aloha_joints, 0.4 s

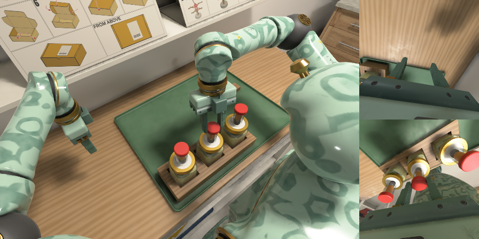R joints 122 15 -84 104 -92 112 -109, 349 6 214, -21 6 -98, -26 -97 0, 39. L joints 132 47 -114 84 -106 112 -94, 551 319 180, 0 1 -100, 100 -1 0, 60. Torso joints 264. Base. Camera 135 260 662, 51 -34 -79, -59 -80 -4
[2.297, 0.812, -1.997, 1.460, -1.856, 1.950, -1.639, 0.54, 2.129, 0.256, -1.460, 1.817, -1.606, 1.962, -1.904, 0.36, 0.264, 0.000, 0.000, 0.000]

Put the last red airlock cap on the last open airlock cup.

[2.298, 0.812, -1.997, 1.460, -1.856, 1.950, -1.639, 0.54, 2.125, 0.257, -1.461, 1.816, -1.606, 1.960, -1.905, 0.47, 0.263, 0.000, 0.000, 0.000]
